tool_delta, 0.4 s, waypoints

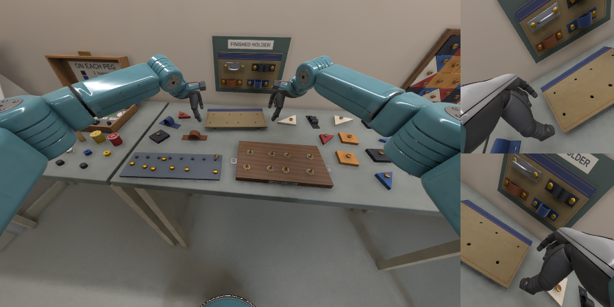R 167 324 552, -21 98 5, 1 -5 100, 47, tips 15 4 123, 15 89 124, 6 44 75. L -119 324 545, 20 98 6, 3 6 -100, 47, tips 15 -5 124, 15 -89 124, 6 -44 74. Base. Head 5 46. Camera 379, 0 72 70, 100 0 0

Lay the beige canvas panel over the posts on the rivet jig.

R500498509501499500499t500500500i500500500m500500500 L497498509500500499499t500499500i500500500m500500500 B501500500 E498501
